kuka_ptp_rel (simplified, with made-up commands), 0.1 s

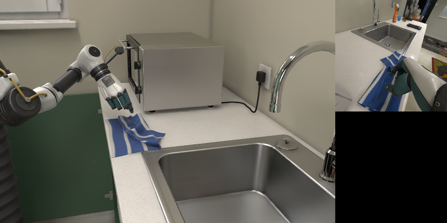R joints -1 33 109 -12 -109 129, 354 -514 981, 37 -24 -90, -55 -84 0, 11, tips 15 28 124, 15 66 125, 7 44 74, -10 40 66, -21 39 60. Torso joints 444. Camera -503 -1185 1377, 80 48 -35, 51 -86 0

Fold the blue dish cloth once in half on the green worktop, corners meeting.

PTP_REL {A1 0.08, A2 3.38, A3 -1.89, A4 3.92, A5 0.17, A6 0.12}
GRIP(17.2)
SET_thumb({thumb_x 0.0, thumb_y -0.9, thumb_z 0.0})
SET_index({index_x 0.2, index_y 1.3, index_z 0.0})
